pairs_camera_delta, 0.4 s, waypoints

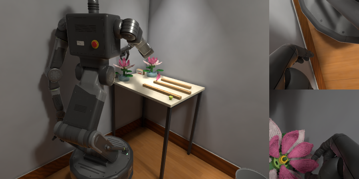R -101 -291 1558, -7 86 51, -99 -2 -10, 15, tips 15 26 124, 15 66 125, 6 45 62, -10 43 56, -22 42 51. L -589 390 1263, -36 89 -28, -22 -38 -90, 96, tips 15 12 123, 21 -106 124, 4 -106 125, -13 -107 122, -28 -104 102. Base. Camera 1256, 3 -93 -36

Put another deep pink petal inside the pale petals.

R: position x=+1 y=+3 z=+1 grip=-14 thumb thumb_x=+0 thumb_y=+14 thumb_z=-3 index index_x=+2 index_y=-13 index_z=-3 middle middle_x=+0 middle_y=+0 middle_z=+0 ring ring_x=+0 ring_y=+0 ring_z=+0 little little_x=+0 little_y=+0 little_z=+0 | L: position x=+0 y=+0 z=+0 rotation rx=+0.1 ry=+0.0 rz=+0.1 | base forward=+0 left=+0 turn_left=+0.0
